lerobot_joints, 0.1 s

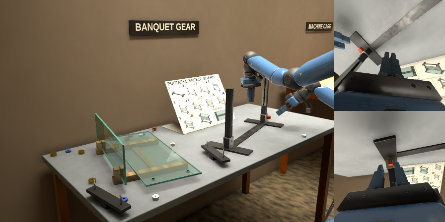R joints 7 -8 125 6 -73 -8, 522 -247 85, 70 2 -71, -2 100 1, 30. L joints -28 57 52 5 -108 -16, 637 -100 171, -2 -8 -100, 72 69 -7, 5. Torso joints 551. Base. Camera -13 1429 532, 61 -75 -25, -78 -63 -2
{"right_j1.pos": 7.1, "right_j2.pos": -7.8, "right_j3.pos": 125.2, "right_j4.pos": 6.4, "right_j5.pos": -73.0, "right_j6.pos": -7.6, "right_grip.pos": 32, "left_j1.pos": -28.0, "left_j2.pos": 56.7, "left_j3.pos": 52.0, "left_j4.pos": 4.9, "left_j5.pos": -107.7, "left_j6.pos": -16.3, "left_grip.pos": 5, "t1.pos": 551.0, "forward.pos": 0.0, "left.pos": 0.0, "turn_left.pos": 0.0}

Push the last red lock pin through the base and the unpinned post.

{"right_j1.pos": 7.6, "right_j2.pos": -9.9, "right_j3.pos": 128.8, "right_j4.pos": 6.7, "right_j5.pos": -74.6, "right_j6.pos": -7.8, "right_grip.pos": 32, "left_j1.pos": -26.7, "left_j2.pos": 64.3, "left_j3.pos": 43.7, "left_j4.pos": 4.6, "left_j5.pos": -112.7, "left_j6.pos": -18.1, "left_grip.pos": 8, "t1.pos": 550.9, "forward.pos": -0.1, "left.pos": 0.0, "turn_left.pos": 0.0}
